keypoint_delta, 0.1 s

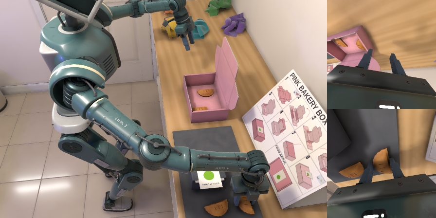R 255 886 362, 0 99 -14, 100 1 8, 45. L 108 737 1081, 30 94 -14, 42 0 91, 50. Base. Camera 917, -2 74 67, 100 3 0

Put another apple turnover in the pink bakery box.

R501466499504500500495500500 L500500500 B500500500
